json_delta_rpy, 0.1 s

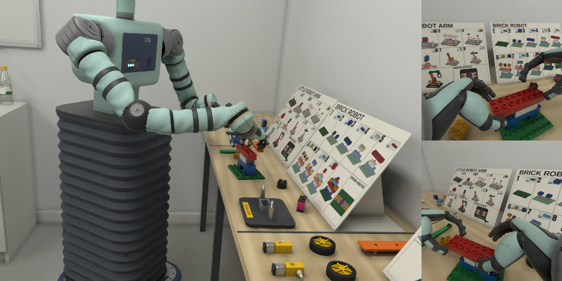R 500 81 109, -44 47 -76, 73 68 0, 49, tips 13 9 105, 18 70 105, 4 71 105. L 437 150 83, 47 -50 -73, -73 -68 0, 44, tips 13 -11 105, 18 -67 105, 3 -68 105. Base. Camera 940 -1051 464, -45 85 -28, 88 48 7

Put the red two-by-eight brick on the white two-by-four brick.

{"right": {"position": {"x": 0.2, "y": 0.8, "z": -12.8}, "grip": 0.58, "thumb": {"thumb_x": 0.0, "thumb_y": 1.7, "thumb_z": 0.0}, "index": {"index_x": -0.1, "index_y": -2.5, "index_z": -0.1}}, "left": {"position": {"x": 0.5, "y": 0.1, "z": -0.2}}}
